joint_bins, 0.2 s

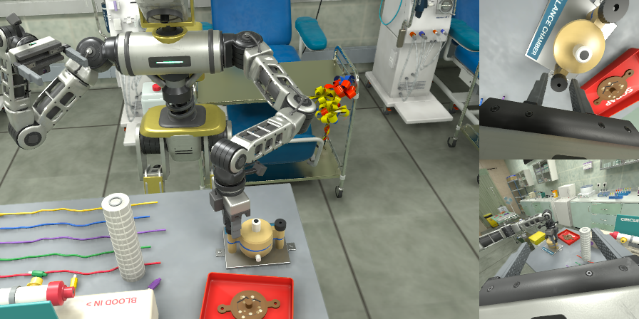R joints 35 41 35 140 -80 90 9, 326 -223 399, 65 75 -13, 75 -66 1, 110. L joints 77 26 -70 70 -106 99 154, 548 160 92, 0 0 -100, 92 39 0, 39. Torso joints 436. Camera 1296 166 867, -79 2 -61, 3 100 -2

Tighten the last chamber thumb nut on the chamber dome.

128 128 128 128 128 128 128 255 127 128 130 128 127 129 156 2 128
